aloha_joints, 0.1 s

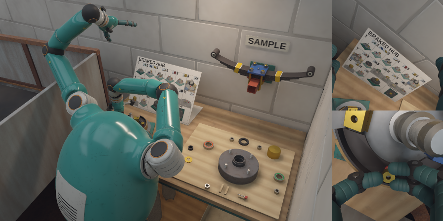R joints 125 -8 -80 72 -78 81 49, 258 265 82, 1 0 -100, -56 -83 0, 6, tips 0 -14 129, 12 9 131, -12 10 132. L joints 143 99 -64 116 -90 106 2, 410 352 508, 76 21 -61, 54 -72 43, 126, tips 0 75 145, 12 -74 147, -12 -74 147. Torso joints 450. Base. Camera -410 -679 1010, 58 54 -61, 66 -75 -4
[2.493, 1.723, -1.123, 2.025, -1.574, 1.845, 0.031, 1.00, 0.000, 0.075, 0.145, 0.012, -0.074, 0.147, -0.012, -0.074, 0.147, 2.182, -0.144, -1.398, 1.253, -1.365, 1.409, 0.849, 0.05, 0.000, -0.014, 0.129, 0.012, 0.009, 0.131, -0.012, 0.010, 0.132, 0.450, 0.000, 0.000, 0.000]

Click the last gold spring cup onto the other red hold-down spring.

[2.492, 1.724, -1.124, 2.026, -1.574, 1.845, 0.031, 1.00, 0.000, 0.075, 0.145, 0.012, -0.074, 0.147, -0.012, -0.074, 0.147, 2.184, -0.143, -1.395, 1.253, -1.363, 1.412, 0.841, 0.05, 0.000, -0.015, 0.129, 0.012, 0.009, 0.131, -0.012, 0.011, 0.131, 0.450, 0.000, 0.000, 0.000]
